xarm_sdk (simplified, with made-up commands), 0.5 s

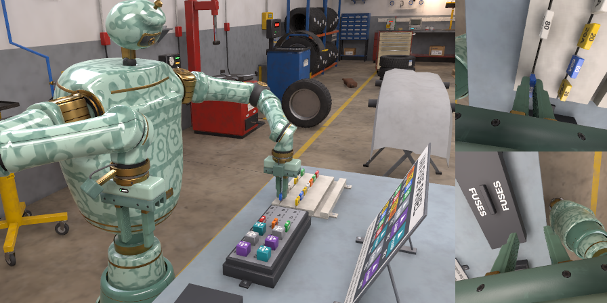R 355 -383 222, -1 0 -100, -100 -7 1, 40. L 417 263 48, 0 0 -100, 100 1 0, 7. Base. Camera 819 -911 618, -43 84 -32, 90 45 -3
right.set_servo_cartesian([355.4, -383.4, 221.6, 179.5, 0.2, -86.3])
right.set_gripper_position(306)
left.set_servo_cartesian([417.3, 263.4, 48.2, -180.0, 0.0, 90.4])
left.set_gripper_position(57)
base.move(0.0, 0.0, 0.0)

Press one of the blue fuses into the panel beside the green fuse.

right.set_servo_cartesian([355.2, -383.4, 221.7, 179.6, 0.2, -86.3])
left.set_servo_cartesian([436.6, 225.1, 115.8, -180.0, -0.4, 90.4])
left.set_gripper_position(3)
base.move(-0.1, 0.0, 0.0)
